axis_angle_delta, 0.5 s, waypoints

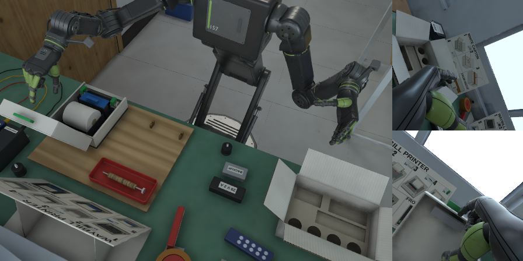R 680 -319 285, 40 4 -91, 91 8 40, 51, tips 15 2 124, 15 92 125, 6 44 74, -10 40 65, -21 39 59. L 352 447 310, 83 -55 1, -52 -78 35, 96, tips 15 12 123, 21 -106 124, 4 -106 125, -13 -107 122, -28 -104 102. Base. Camera 1064 369 1004, -55 -26 -79, -49 87 5

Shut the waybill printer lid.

right position: 8.5 0.8 -1.2; rotation: -0.20 -0.94 -0.26 0.6; gripper: 5.1; thumb: 0.0 0.0 0.0; index: 0.0 0.0 0.0; middle: 0.0 0.0 -0.1; ring: 0.0 0.0 0.0; little: 0.0 0.0 0.0
left rotation: -0.76 -0.55 -0.34 0.1
base: 0.0 0.0 0.0
